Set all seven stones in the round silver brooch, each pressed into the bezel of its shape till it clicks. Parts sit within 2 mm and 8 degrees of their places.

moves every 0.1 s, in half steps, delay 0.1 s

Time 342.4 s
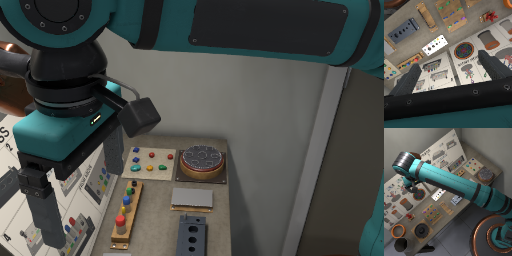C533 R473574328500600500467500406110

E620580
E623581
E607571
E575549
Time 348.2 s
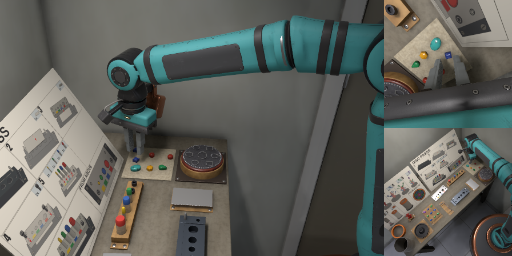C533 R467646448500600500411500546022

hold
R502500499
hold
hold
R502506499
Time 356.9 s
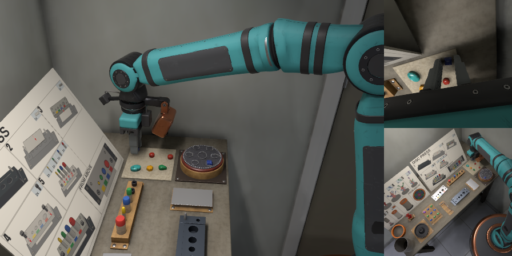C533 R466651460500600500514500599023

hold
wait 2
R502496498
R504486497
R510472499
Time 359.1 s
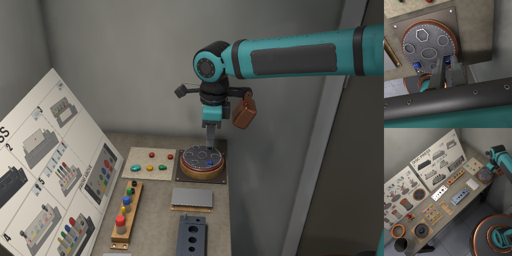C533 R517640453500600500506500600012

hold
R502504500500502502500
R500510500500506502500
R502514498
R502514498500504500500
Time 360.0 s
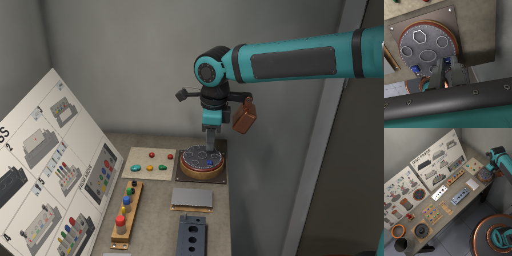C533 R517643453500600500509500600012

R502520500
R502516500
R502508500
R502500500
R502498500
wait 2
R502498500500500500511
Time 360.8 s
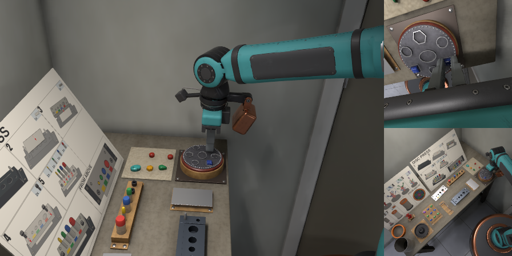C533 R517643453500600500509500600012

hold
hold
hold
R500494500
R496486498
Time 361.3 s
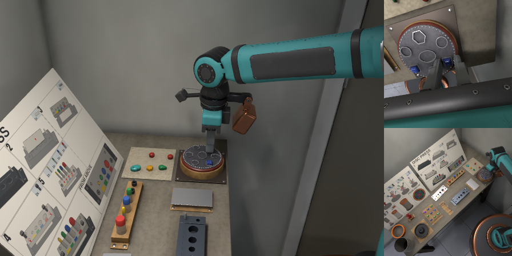C533 R517643453500600500509500600023

R488476499
R462468498500498500500
R434468498500496500500
R405484496500492500500
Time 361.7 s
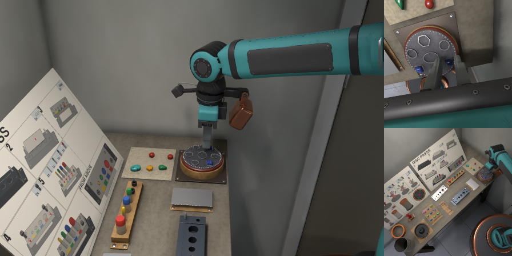C533 R511638453500600500508500600023

R393506497500490500500
R404530497500488500500
R424546498500490502500
R452546498500490502500
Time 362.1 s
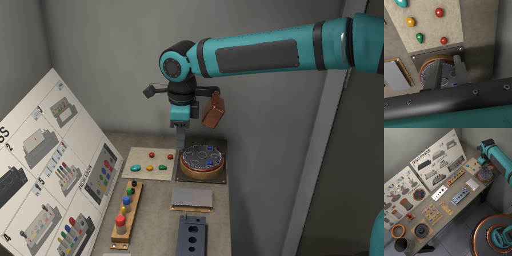C533 R494642453501600500502500600023

R474538499
R490522498
hold
R500500498
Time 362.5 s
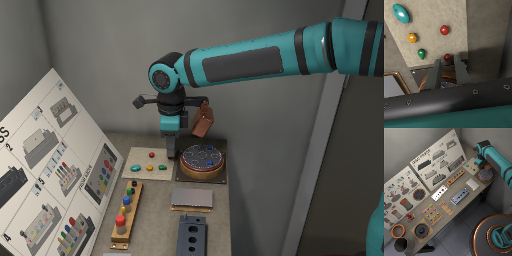C533 R490648453500600500499500600023

hold
hold
R500506500
R500512500
R500516500
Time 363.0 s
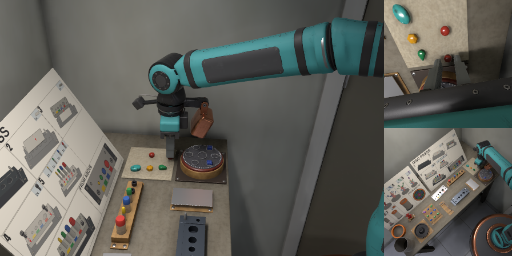C533 R490649453500600500499500600023

R502514498
hold
hold
hold
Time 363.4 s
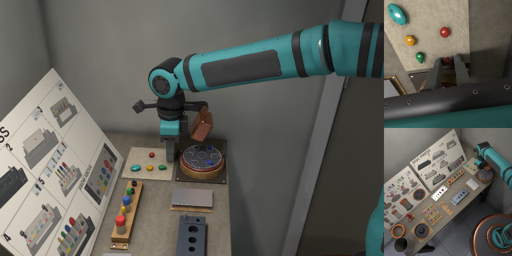C533 R490651453500600500499500600023

hold
R502498500500498500477
hold
hold
hold
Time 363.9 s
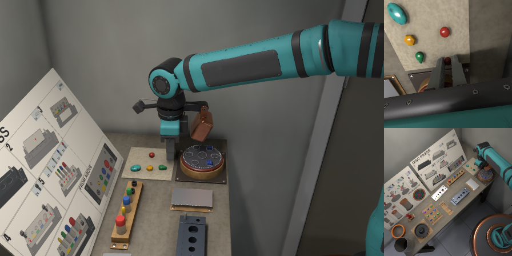C533 R490651453500600500499500600014

R502490498
R502476498
R514454500
R534432501
R558430503
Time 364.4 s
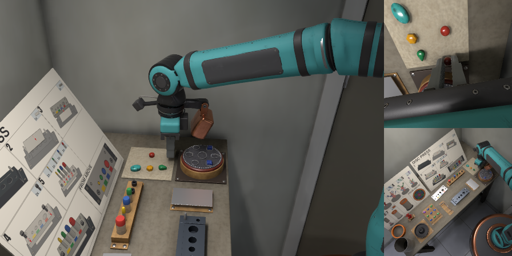C533 R491646453500600500498500600014

R580450503
R580478503
R566500503
R544506503
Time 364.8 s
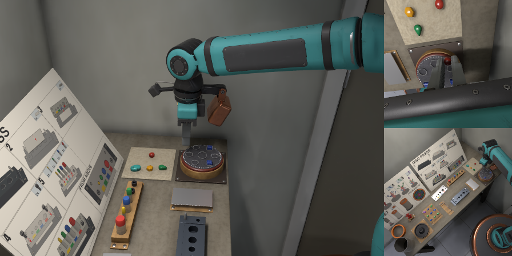C533 R504639454499600500498500600014

R522506500
hold
hold
hold
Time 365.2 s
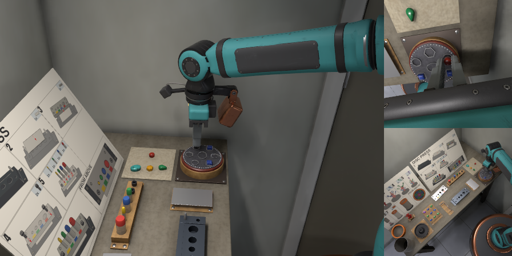C533 R507640454500600500498500600014

R502504500
R502510498
R502514498
R500514498
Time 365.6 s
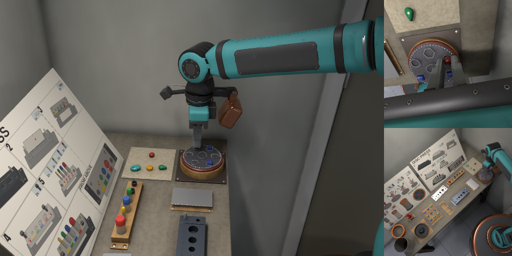C533 R508642454500600500498500600014

R500514500
R500514500
R502516500
R502522500
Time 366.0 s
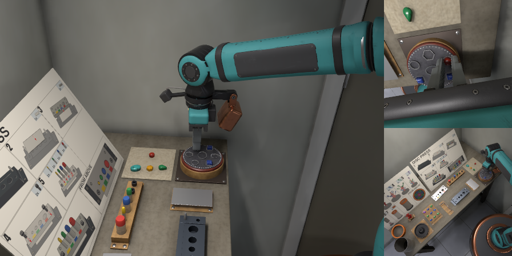C533 R507643454500600500498500600014

hold
hold
R502508500
R502500500
R502498500
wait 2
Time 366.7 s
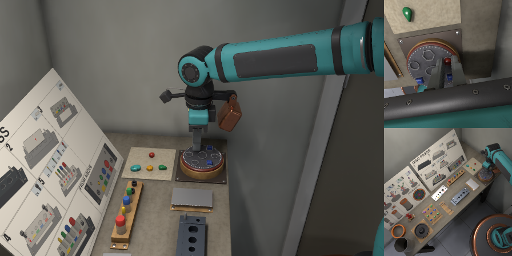C533 R507643454500600500498500600014

R502498500500502500510
R502498500500502500509
hold
hold
R500496498
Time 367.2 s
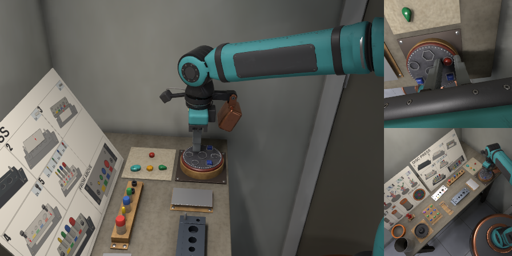C533 R507643454500600500499500600023

R494486498
R484474500
R456466500
R426468501
R396484501
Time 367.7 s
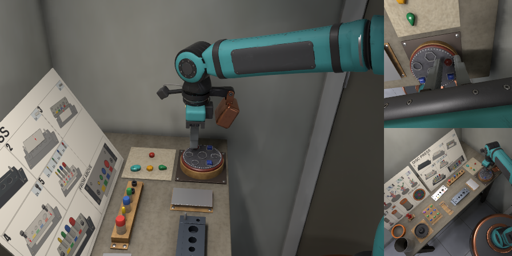C533 R503639454500600500499500600023

R382506501
R390528501
R410544501
R442546500
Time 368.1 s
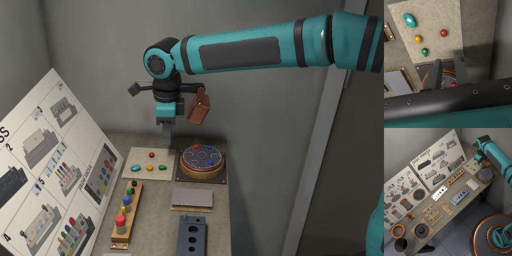C533 R483641454501600500499500600023

R468540500
R488524500
hold
hold
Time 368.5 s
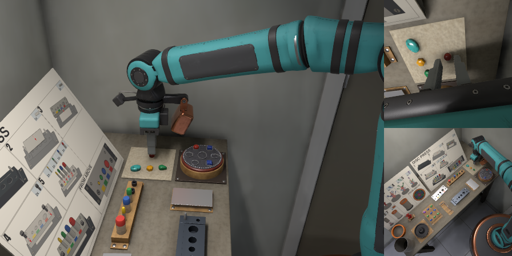C533 R477648455500600500499500600023

hold
R500506498
R500512498
R500516498
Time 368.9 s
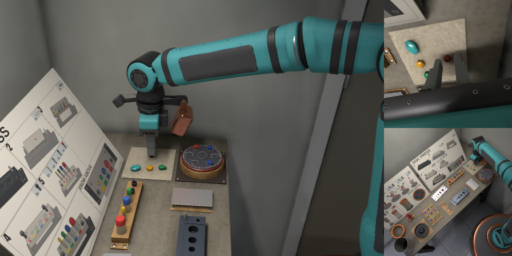C533 R477649455500600500499500600023

R502512498
R502508498
hold
hold
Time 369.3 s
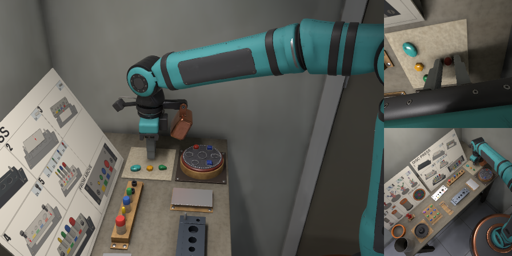C533 R477651454500600500499500600023

hold
R502496500500500500477
hold
hold
hold
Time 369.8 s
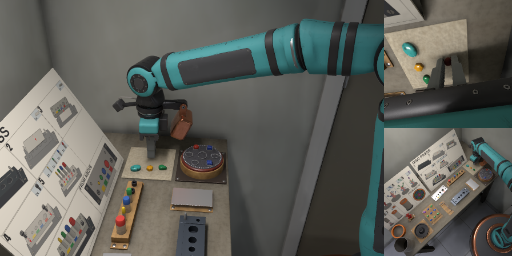C533 R477651455500600500499500600014

R502496498
R502486498
R506474496
R520454488
R536442478
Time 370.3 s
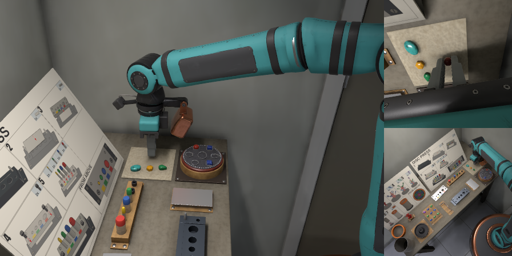C533 R478647454500600500499500600014

R560442464
R576452455
R590470449
R592482447
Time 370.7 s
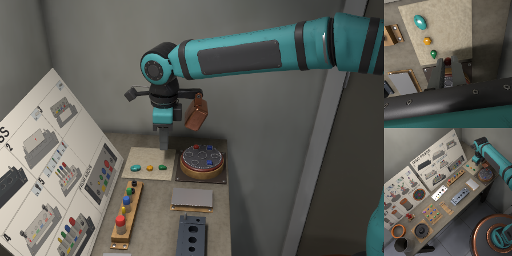C533 R490639447500600500499500600014

R588496449
R576504455
R558508464
R540508476
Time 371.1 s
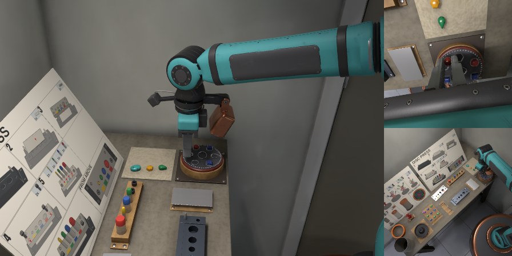C533 R504639439500600500499500600014

R524504486
hold
R504498498
hold
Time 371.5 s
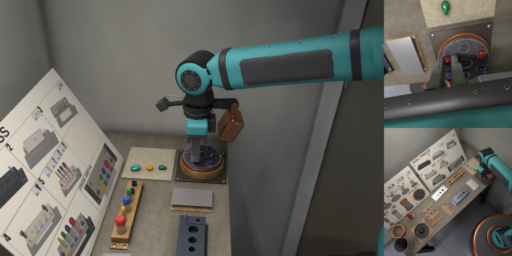C533 R506640437500600500499500600014

hold
R502504500
R500510500
R500514500
R500514498
R502514498
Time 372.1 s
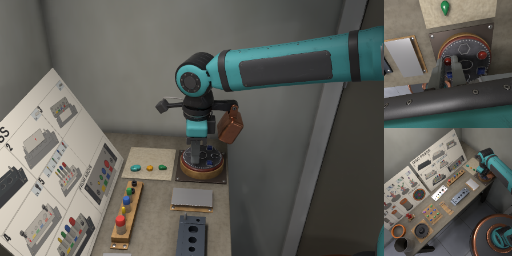C533 R506642437500600500499500600014

R502514498
R502516500
R502520500
R502520500
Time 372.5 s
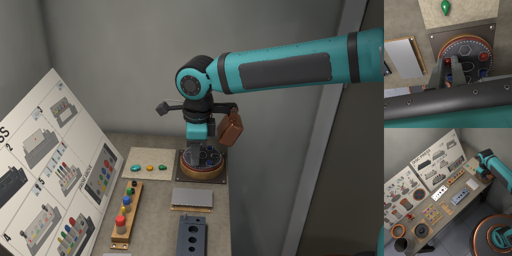C533 R506643437500600500499500600014

R502518500
R502508500
R502500500
R502498500
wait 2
R502498500500500500513
hold
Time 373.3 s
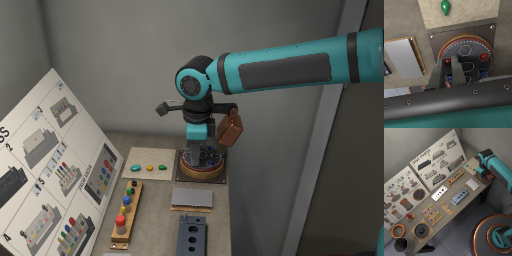C533 R506643437500600500499500600026

hold
hold
R500496498
R496486498
R486474500500498500500
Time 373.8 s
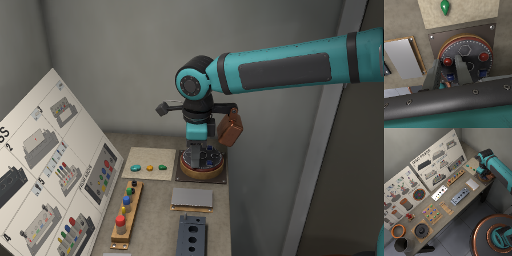C533 R506643437500600500499500600027

R462466502500494500500
R434464505500490500500
R406474506500484500500
R388486506500478502500
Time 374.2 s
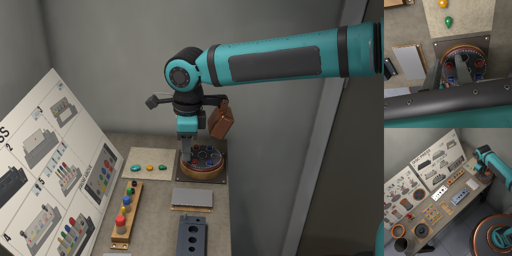C533 R496637438500600500494500600027

R381506507500474502500
R383520506500472502500
R398536506500474500500
R418546503500476500500
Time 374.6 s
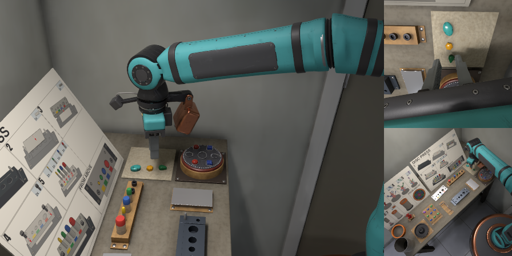C533 R475640439500600500478500597027

R446546502500480502500
R471538501499484502500
R487520500
hold
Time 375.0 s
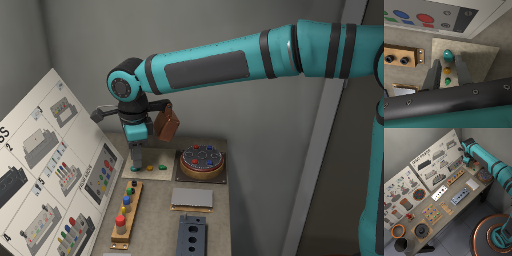C533 R468647440500600500468501595027

hold
hold
R503506499
R503514499
R503516499
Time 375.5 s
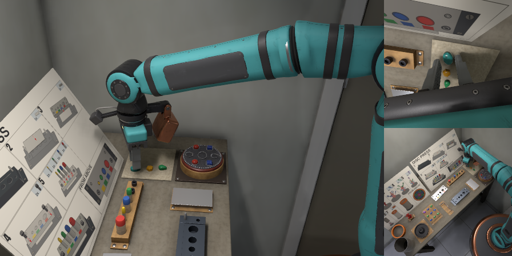C533 R468648440500600500468500595027

R502514501
hold
hold
R501498498
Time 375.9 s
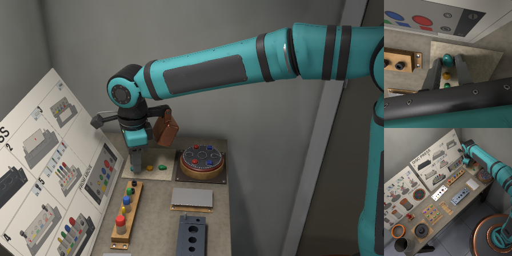C533 R468651440500600500468500595027

hold
hold
R502498501500500500473
hold
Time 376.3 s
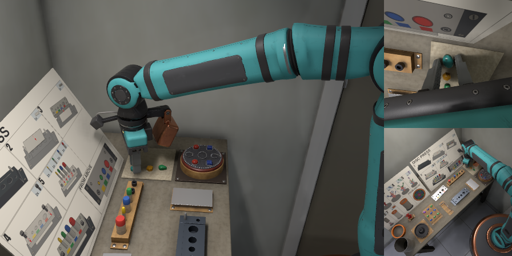C533 R468651440500600500468500595019

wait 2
R503496499
R503486499
R507474498502498501500
R518460502502488501500
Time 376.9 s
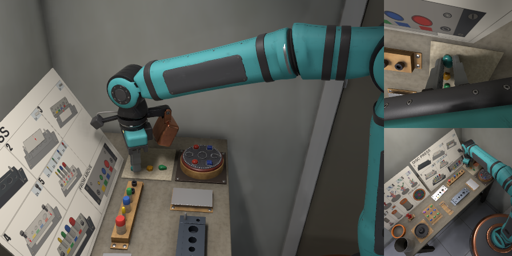C533 R468650440500600500468500595018

R535452504500476500500
R555452507500458500500
R572456508500446500500
R584466510500438500500
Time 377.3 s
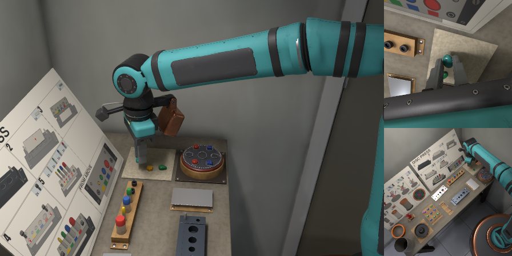C533 R474642441500600500452500588018

R590474510500436500500
R590484510500434500500
R591488511500434500500
R593494512500434500500
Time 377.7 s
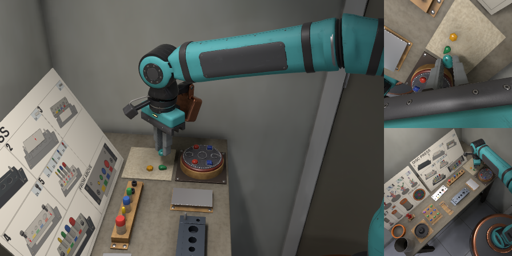C533 R490638443500600499422500562018

R591498511502436499500
R584504510502438499500
R574506509502442499500
R557506506500452500500
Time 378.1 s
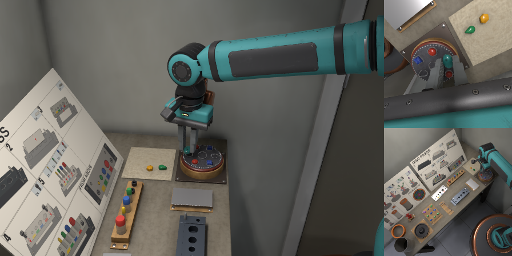C533 R505639445500600500404500528018

R540504505500462500500
R521502503500478500500
hold
hold
